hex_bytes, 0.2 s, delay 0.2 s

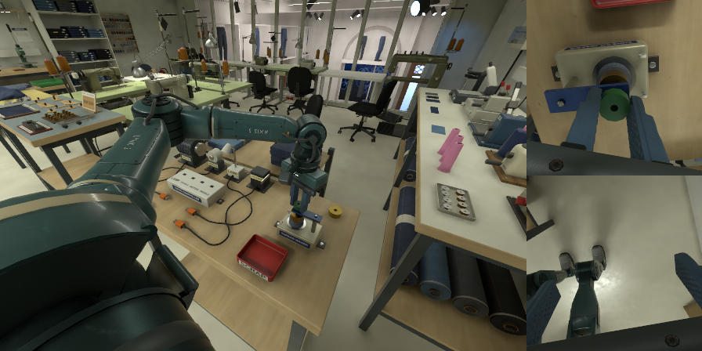R 480 321 -51, 0 100 0, 74 0 -67, 110. L 97 384 413, -1 100 -1, -63 0 78, 25. Base. Head 42 35. Camera 502, 0 57 82, 100 0 0

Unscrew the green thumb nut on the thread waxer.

8008008008008008000008008008008067FA27DFFF800800800800800
